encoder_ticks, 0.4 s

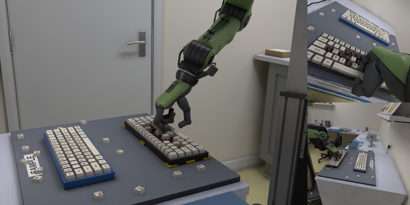R joints -32 24 107 -51 54, 277 -305 36, -6 14 -99, 81 -57 -13, 12, tips 17 27 106, 18 65 107, 7 43 74, -10 41 66. Torso joints 930. Base. Camera 996 179 364, -76 -59 -28, -61 79 1
1689,2322,3268,1464,2662,12,17,27,106,18,65,107,7,43,74,-10,41,66,930,0,0,2048

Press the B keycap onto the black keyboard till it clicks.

1687,2334,3296,1419,2682,18,18,26,106,15,77,113,6,44,74,-10,41,65,929,0,0,2048
